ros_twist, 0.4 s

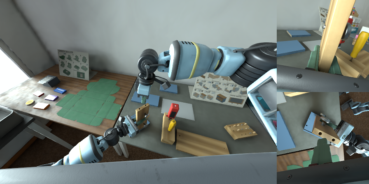R 424 -47 1062, -4 4 -100, -96 29 5, 0. L 419 -52 908, 52 -85 -2, -85 -52 -1, 16. Base. Head -3 45. Camera 124 -4 1422, 71 -4 -70, -5 -100 0

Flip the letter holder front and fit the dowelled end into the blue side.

right_twist: {linear: {x: -0.017, y: 0.013, z: -0.059}, angular: {x: -0.09, y: -0.10, z: -0.04}}
right_gripper: {position: 0.000}
left_twist: {linear: {x: 0.000, y: -0.001, z: 0.004}, angular: {x: 0.00, y: 0.00, z: 0.00}}
left_gripper: {position: 0.000}
cmd_vel: {linear: {x: 0.000, y: 0.000}, angular: {z: 0.000}}
head: {pan: 0.00, tilt: 0.00}
